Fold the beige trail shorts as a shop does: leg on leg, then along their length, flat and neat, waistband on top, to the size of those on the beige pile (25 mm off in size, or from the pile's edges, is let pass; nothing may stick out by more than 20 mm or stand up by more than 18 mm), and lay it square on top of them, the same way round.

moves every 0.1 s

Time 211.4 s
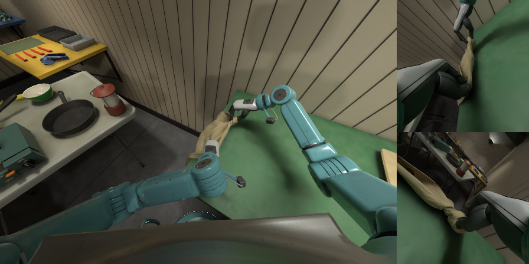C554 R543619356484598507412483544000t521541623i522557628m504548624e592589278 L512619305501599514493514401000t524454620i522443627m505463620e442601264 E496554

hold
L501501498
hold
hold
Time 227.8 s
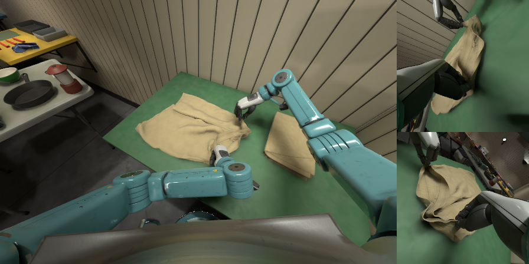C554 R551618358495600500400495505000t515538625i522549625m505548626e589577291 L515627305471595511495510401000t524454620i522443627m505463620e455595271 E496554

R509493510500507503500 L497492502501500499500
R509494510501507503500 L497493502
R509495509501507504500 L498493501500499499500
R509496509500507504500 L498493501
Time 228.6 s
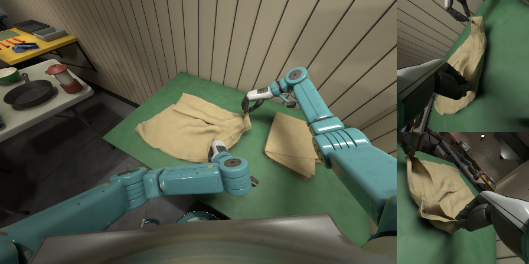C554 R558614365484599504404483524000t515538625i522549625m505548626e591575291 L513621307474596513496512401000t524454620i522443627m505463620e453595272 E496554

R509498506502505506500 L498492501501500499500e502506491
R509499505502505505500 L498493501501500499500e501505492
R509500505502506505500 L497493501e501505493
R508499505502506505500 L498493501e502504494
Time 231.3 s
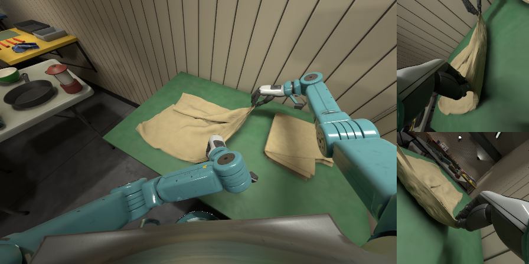C554 R570613375469594513414466538000t515538625i522549625m505548626e591568295 L511614308476596515497515401000t524454620i522443627m505463620e455598266 E496554

R505499506
R500500500 L500500500
R498500497
hold
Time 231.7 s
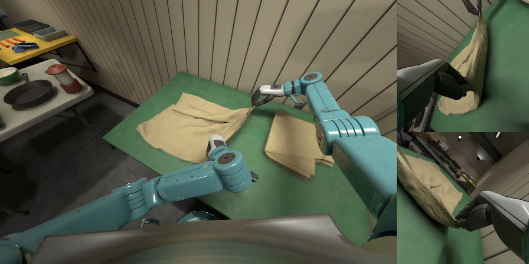C554 R570613376469594513414466538000t515538625i522549625m505548626e590568296 L511614308476596515497515401000t524454620i522443627m505463620e455598266 E496554

hold
R501500501500500500500
hold
hold
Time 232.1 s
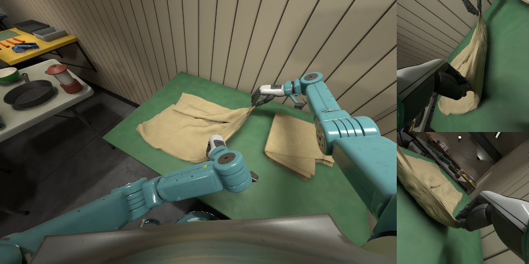C554 R570613376469594513414466538000t515538625i522549625m505548626e590568296 L511614308476596515497515401000t524454620i522443627m505463620e455598266 E496554

hold
R503501498501501501500 L502502498
R506503495501501502500 L505504496499500500500e503499501
R508505494501501502500 L507505495e503498502
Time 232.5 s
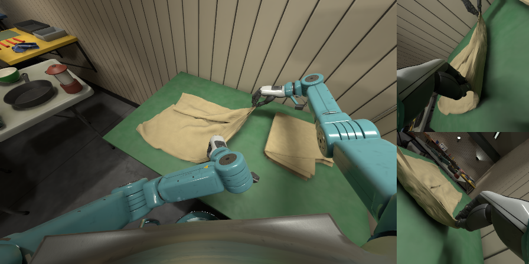C554 R571614375468594514415465539000t515538625i522549625m505548626e591569294 L512615308477596515497514401000t524454620i522443627m505463620e455598266 E496554

R507505495501502502500 L506506495498500500500e503498502
R506507495501502502500 L505506496e503498502
R506507495502501502500 L505507496e502498502
R506508496502501502500 L505507497499500500500e502498503
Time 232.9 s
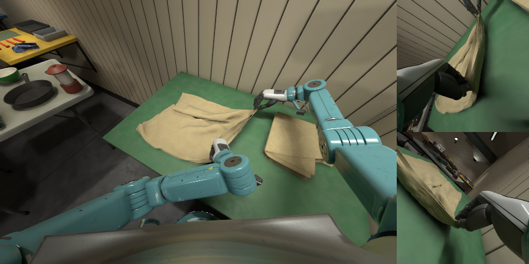C554 R573616373465592516417461540000t515538625i522549625m505548626e593572291 L514617306476596513497513401000t524454620i522443627m505463620e456597267 E496554

R506508496501501502500 L504507497498500500500e501497503
R505509496501501502500 L503508498498500500500e500497503
R504508497501501502500 L503508498e500498503
R503509497501502502500 L503509498499500500500e500499503
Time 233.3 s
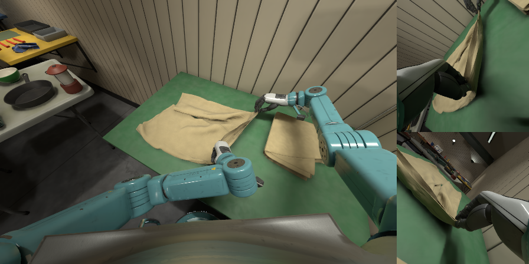C554 R575620371462591518419458540000t515538625i522549625m505548626e594574290 L516621305476597511497511401000t524454620i522443627m505463620e457596268 E496554

R503510497 L503509499498500500500e500498504
R504511497501501501500 L503510499498500500500e500498503
R503511498501501502500 L503511499e499498503
R503512499 L502512499498500500500e499498503
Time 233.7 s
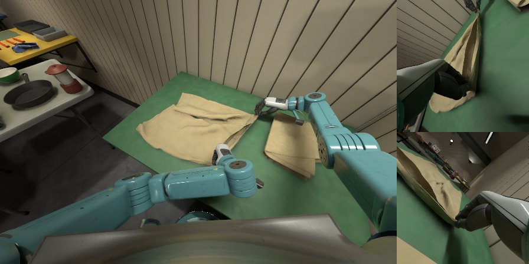C554 R576624370461590520420456541000t515538625i522549625m505548626e593575290 L517625304476597509497508400000t524454620i522443627m505463620e457595269 E496554

R502512499501501501500 L501512499e499499502
R502513499501501502500 L501513499498500500500e499500500
R501512498e492478518 L501512500
R500507499e494483513 L500508500
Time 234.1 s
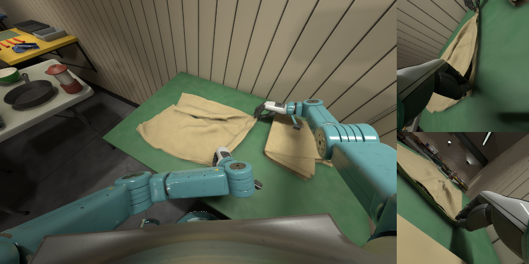C554 R577629370458588522422453541000t515538625i522549625m505548626e591570295 L518630304476597507497506400000t524454620i522443627m505463620e456595270 E496554

R500503499e498494505
R500502500500500500500 Lt495481491
hold
hold
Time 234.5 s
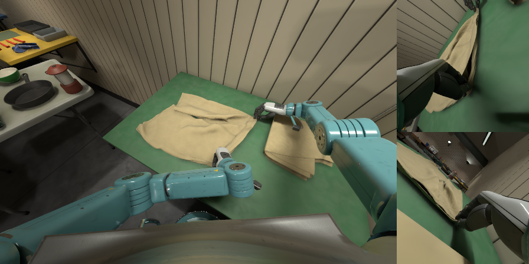C554 R577630370458588522422453541000t515538625i522549625m505548626e590568296 L518631304476597507497506400000t524454620i522443627m505463620e456596269 E496554

Li496530486
R500501500 Lt494490495i497522491m500494502
Lt492506502i499503498m500485504
Lt491517504i498494498m499474506
Lt490519504i495488498m499477504
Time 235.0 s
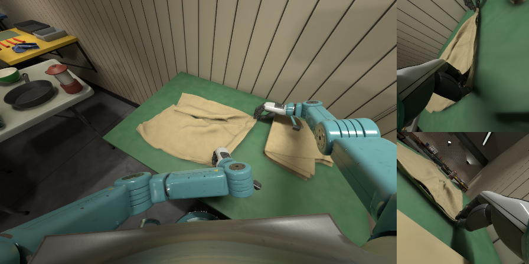C554 R577630370458588522422453541000t515538625i522549625m505548626e590568296 L518631304476597506497506400005t518464623i522441626m505446624e456596269 E496554

Lt494518503i497487498m499481502
Lt498507501i498490498m499484500
Lt500501500m499487500
hold
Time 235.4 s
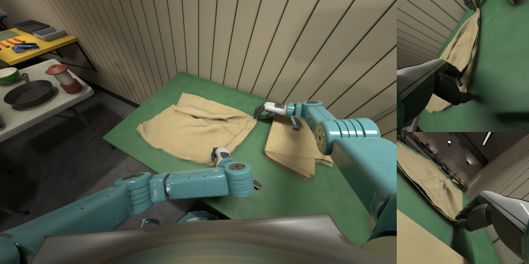C554 R577630370458588522422453541000t515538625i522549625m505548626e590568296 L518631304476597506497506400032t515474625i520428624m503428624e456596269 E496554

Li500501500
Li500503500m501499501
Li500504501m501501501
Li500504501m501503501
Li500505501m501503501
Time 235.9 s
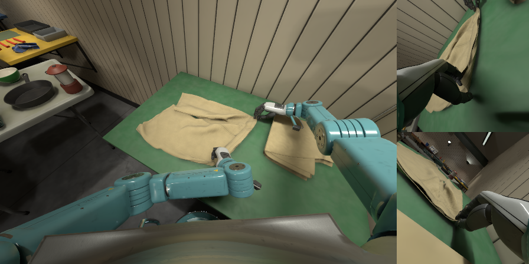C554 R577630370458588522422453542000t515538625i522549625m505548626e590568296 L518631304476597506497506400030t515474624i520430625m504428625e456596269 E496554

Lm500503500
R500501501499500499500e502508495 L501497500i501504500m500503500
R500501501499500498500e503515490 L503493499m500503500e502495506
R500501500499501497500 L505488497m501503500e504491511
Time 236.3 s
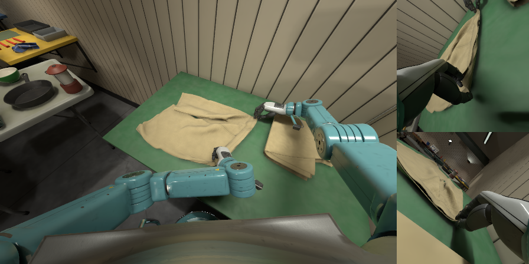C554 R577630370460589521421455542000t515538625i522549625m505548626e591571294 L519629304476597507497506400026t515474625i521434626m504432626e457595270 E496554

R499501500498501497500 L505484496e506491509
R499500500498501498500 L505482497i500501499e507496502
R499500500499501498500 L504482498t500502500i499498499m500499500e509507486
R500500500499501497500 L500484499500502497500t500508500i499491500m500492500e501508489
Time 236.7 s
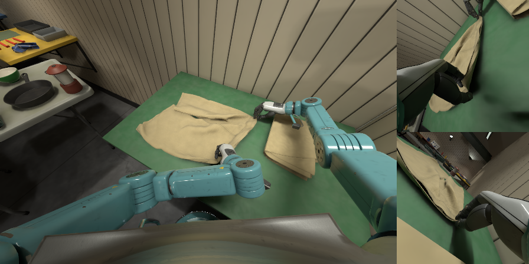C554 R577630369464591520420459544000t515538625i522549625m505548626e592576290 L521621302477597506497506400027t515474625i521433625m505432626e460594270 E496554

R499499500499501497500 L497485501501503495500t500510500i499487500m500488500e490501503
R499499500499501497500 L493485505502503494500i500487500m500488499e483494515
R499499500498500498500 L491485506502503493500t500504500i500491499m500492499e480492517
R499499500498500498500 L489484508502504493500e476491518
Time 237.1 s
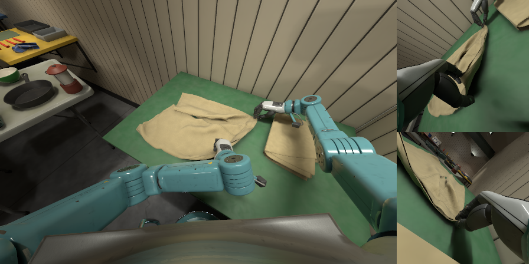C554 R577629369467593518419463546000t515538625i522549625m505548626e593578288 L518615304487599510493509401049t515483625i521419625m504419625e454593274 E496554

R498499500499501497500 L486484510502504494500e475490517
R499499500499501497500 L484485512502503494500i499500500m500501500e473492513
R499499500499501498500 L483485513502503493500i499501501m500502500
R499498501499501498500 L480485515502503493500i499502501m500503500
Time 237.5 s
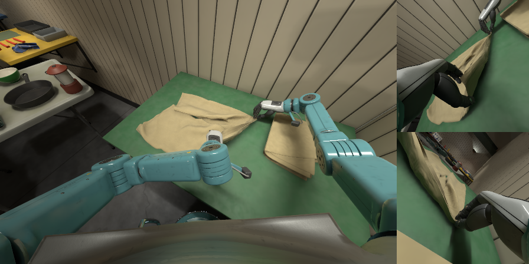C554 R576629369471594517418467547000t515538625i522549625m505548626e593579287 L511609310497599513489513401050t515484625i521418625m504419625e443590280 E496554

R499499500499500497500 L479485515502503494500i500503501m500504500
R499499500499500498500 L487491509501502496500i500505500m500504500
R500500500 L495497503i500506500m500503500
Li499507500
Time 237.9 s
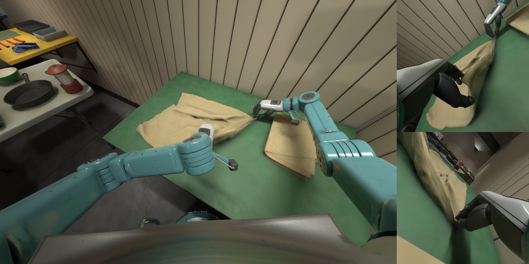C554 R576629369473595516418469548000t515538625i522549625m505548626e594579286 L507605313502599514487515402047t515484625i522419626m504424625e434589280 E496554

L500500500i499507500m500500501
Li499507499
Li499507499
Lm500498501
Li499506499
Lm501497501
hold
Li499506499m501497500
Lm500496500
L501501498500500501500i498507499
L505506492499500502500
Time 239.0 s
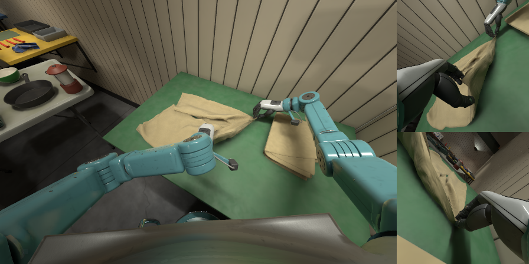C554 R576629369473595516418469548000t515538625i522549625m505548626e594579286 L507605313502599514487515402046t515483625i521423625m504424625e435589280 E496554

L509511486499499503500
L511513484499499503500i499507499
L511513485498499503500
L511513485498499503500m500497501
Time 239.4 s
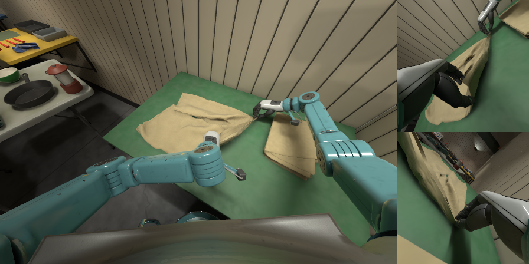C554 R576629369473595516418469548000t515538625i522549625m505548626e594579286 L511610307498599512487512402045t515483625i520424625m504423625e440591278 E496554

L509513487499499503500
L507509491499499502500
Li500503499
L501501498m500499500
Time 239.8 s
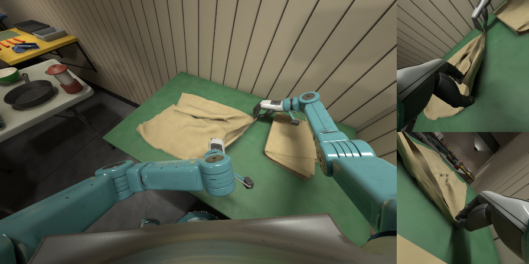C554 R576629369473595516418469548000t515538625i522549625m505548626e594579286 L514614304495599511488510401045t515483625i520426625m504422626e444592276 E496554

Li500502500
Li500502500
Li500502500m500500499
Li500501500
L500502499499500501500m500501500
L503510495497501501500e502500500
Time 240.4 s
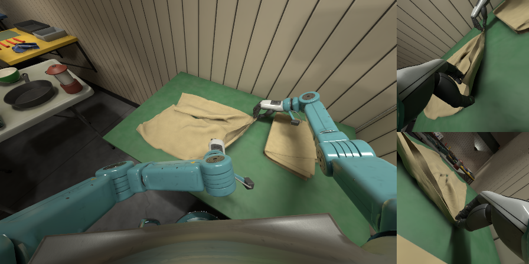C554 R576629369473595516418469548000t515538625i522549625m505548626e594579286 L514615303494599510488509401046t515483625i521425625m504421625e444593276 E496554

L507516492495501502500i500501500m501502500e504501499
L508518492495501502500e506499501
L508517492494501502500i499500500e506495505
L507515493494502502500e506492508
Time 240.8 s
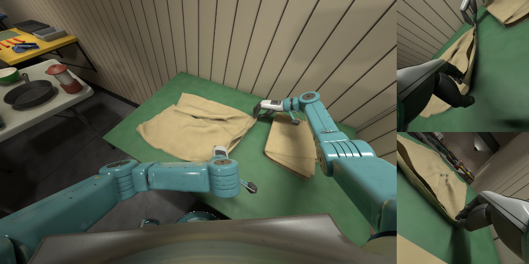C554 R576629369473595516418469548000t515538625i522549625m505548626e594579286 L517622299491600502486500401045t515483625i521425625m504422625e446592277 E496554

L507514494494502503500e506493507
L507512496494501503500i500499500m500502500e507496503
L507510496494501502500e508499500
L506508497494501502500e507498501
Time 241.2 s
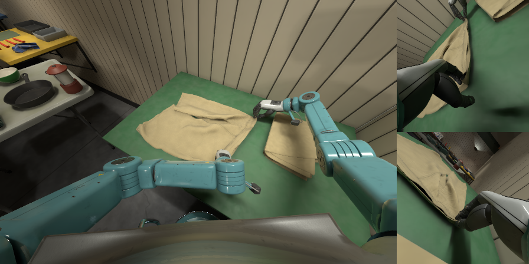C554 R576629369473595516418469548000t515538625i522549625m505548626e594579286 L520627297487599493484491402045t515483625i521424625m504423625e449590279 E496554

L505506498494501502500i500499500e506495504
L505503499494501502500e506493505
L504502499495501502500t500503500i500495500m500497500e506494505
L504501501497501501500t500509500i500488500m500489500
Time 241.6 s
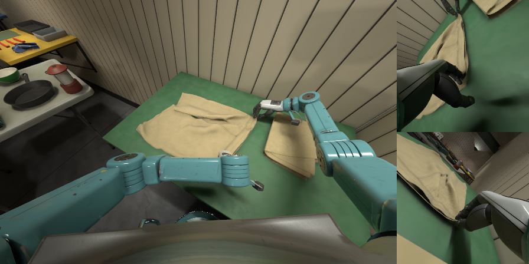C554 R576629369473595516418469548000t515538625i522549625m505548626e594579286 L522629296483598486483483403048t515485625i521421625m504422625e452587280 E496554

L504499503t500512500i500484500m500484500
L505497505i500485499m500485499e504494504
L506497507i500490499m500490499e505491507
L506496508e505490508
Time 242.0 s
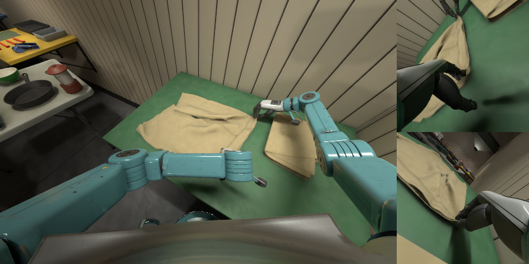C554 R576629369473595516418469548000t515538625i522549625m505548626e594579286 L524628299483598485483483403075t515495625i521405625m504406625e454585282 E496554

L506495508e505490507
L506494507502500499500i499501500m500501500
L506493506503500499500i499503501
L507491506503500498500i499504501m500503501
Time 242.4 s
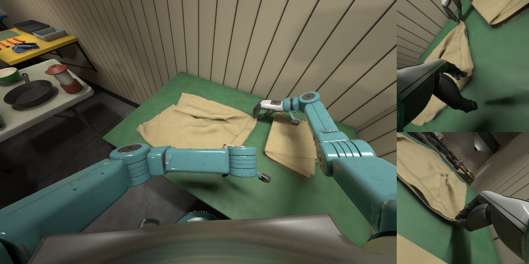C554 R576629369473595516418469548000t515538625i522549625m505548626e594579286 L526625301485598488483485403075t515496625i521405625m504406625e456582284 E496554

L508489507503500498500i500504501m501503501
L508487507504500498500i500504500m501503501e505488508
L508486507504500498500i500504500m501503501e505483511
L508485507503500498500m501502500e506485509
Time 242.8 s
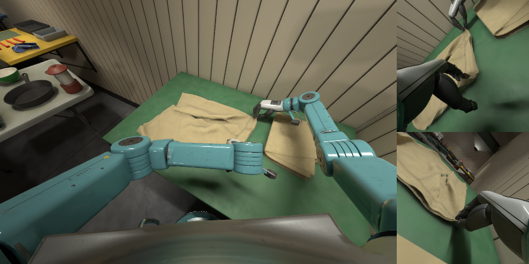C554 R576629369473595516418469548000t515538625i522549625m505548626e594579286 L530620305487599493482491402071t515496625i521410625m504410626e458577287 E496554

L508486506502500499500
L505491504502500499500i499501500m500501500
Lm500501500
L500500500500500500500
hold
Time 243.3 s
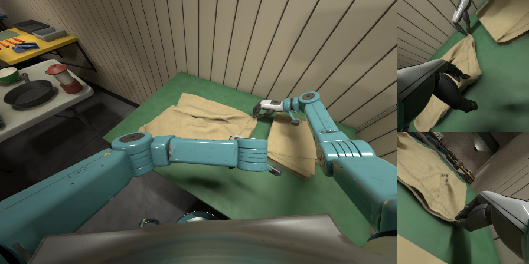C554 R576629369473595516418469548000t515538625i522549625m505548626e594579286 L532616306488599495483493402070t515496625i521411626m504411626e460575288 E496554

hold
Lm501500500
R501500500 Li500500499m501499499
R503501500
R504501499
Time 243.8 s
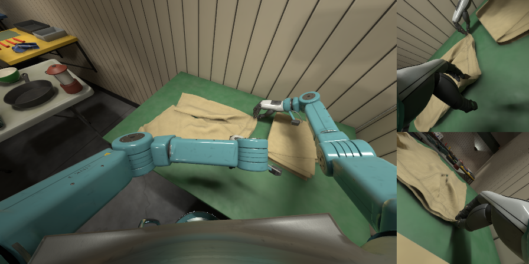C554 R577629369473595516418469548000t515538625i522549625m505548626e594579286 L532616306488599495483493402070t515496625i521411625m504411625e460575288 E496554

R504501499
R503501500t504533484i496478489m500490494
Rt502520491i498491495m499500497 Li500500501
Rt501497498i499511500m500510498 Lm501499501
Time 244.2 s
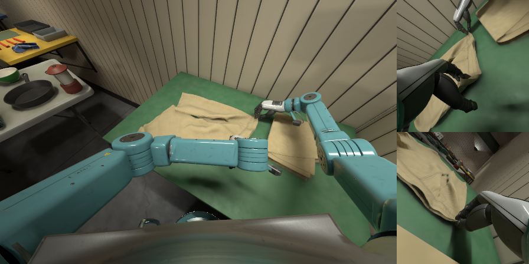C554 R578629369473595516418469548000t515538625i522549625m503548625e594578287 L532616306488599495483493402070t515496625i521411625m504411625e460575288 E496554

Rt501485500i500520501m500522501
Rt501481500i500520500m501519500
Ri500517500m500517501
Rt500493500i500507499m500507500
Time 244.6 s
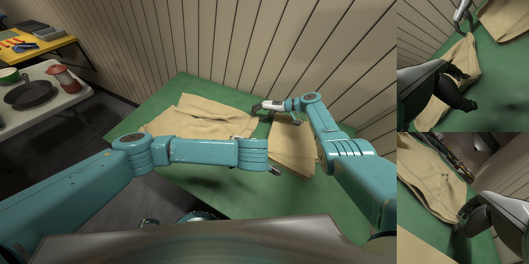C554 R578629369473595516418469548032t515523624i521570626m504569625e594578287 L532616306488599495483493402071t515496625i521411626m505410626e460575288 E496554

Rt500499500i500502500 Li499500500
hold
Lm500501500
R501499500
R503498499
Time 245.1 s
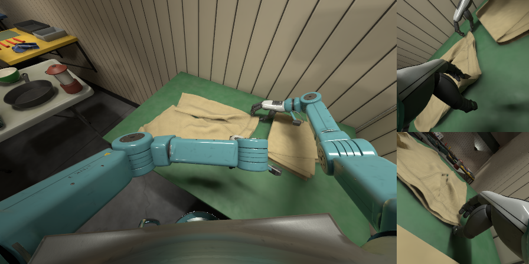C554 R578629369473595516418469548036t515521624i521572626m504572625e594578287 L532616306488599495483493402070t515496625i521411626m504411626e460575288 E496554

R505496498
R507494497
R507492497499501500500
R504491498498506499500
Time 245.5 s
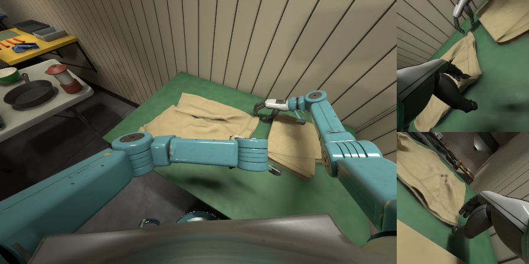C554 R581626368474595515418470549036t515521624i521572626m504572625e596578285 L532616306488599495483493402070t515496625i521411626m504411626e460575288 E496554

R502490499498510498500
R501488499498511497500 Lm500500499
R501487500497512497500
R501486500497512497500 Li500500499
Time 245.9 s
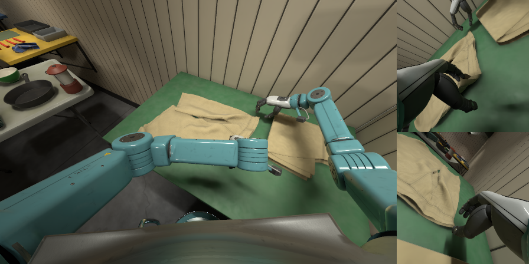C554 R581621368481597515427475564035t515521624i521572626m504572625e600582278 L532616306488599495483493402070t515496625i521411626m504411625e460575288 E496554

R500485500498512497500
R500483500498511498500
R500482500498511498500
R500481500497512497500
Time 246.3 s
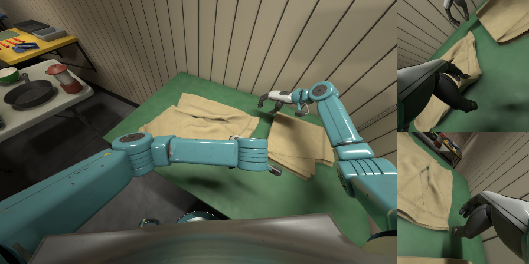C554 R582614368487598515438480576035t515521624i521572626m504572625e604582274 L532617306488599495483493402070t515496625i521411625m504411625e460575288 E496554

R500483500497511498500 Lm501500501
R499490500499506499500 Li499500501
R500497500
L500500500
hold
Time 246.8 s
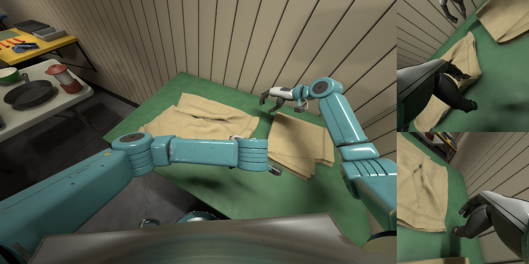C554 R582610368490598514444483581035t515521624i521572626m504572625e605581274 L532616306488599495483493402070t515496625i521411626m504411626e460575288 E496554

B498500500
B488502500
B473504500
B462505500
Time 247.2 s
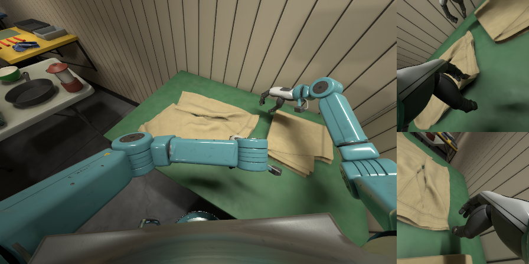C555 R582611367490599514444483581035t515521624i521572626m504572625e605581272 L532617306488599494483492402070t515496625i521411626m504411626e460575287 E496554

B463505500
B474504500
hold
hold
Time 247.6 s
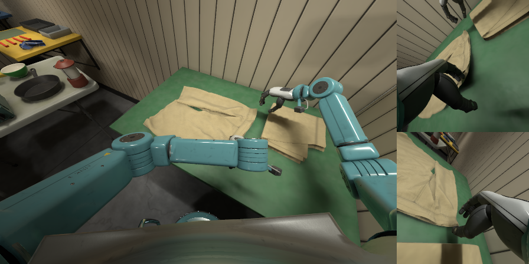C554 R582610368490598515444482581035t515521624i521572626m504572625e605582274 L532616306488599495483493402071t515496625i521411626m504410626e460575289 E496554

hold
Li500500499m501500499
hold
hold
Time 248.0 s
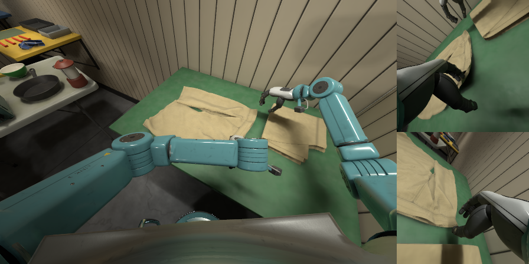C554 R582610368490598514444482581035t515521624i521572626m504572625e605581274 L532616306488599495483493402070t515496625i521411625m504410625e460575289 E496554

Lm500501500
hold
hold
hold
